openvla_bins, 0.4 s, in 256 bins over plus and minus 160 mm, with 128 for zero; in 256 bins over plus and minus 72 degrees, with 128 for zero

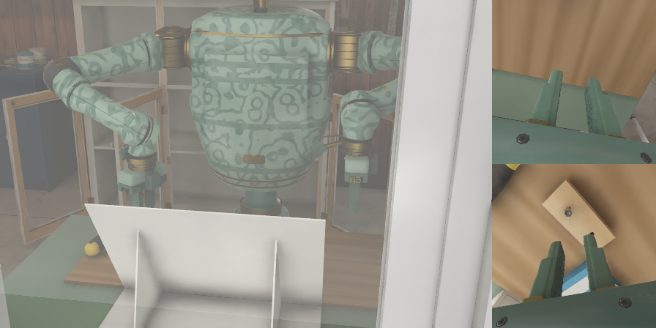R -242 121 1409, 0 94 33, 62 -26 74, 22. L 236 88 1292, 0 94 34, 15 -34 93, 25. Base. Camera 681, 0 -94 -34

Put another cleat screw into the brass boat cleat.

115 126 136 128 119 125 51 128 128 128 128 128 128 59 128 128 128
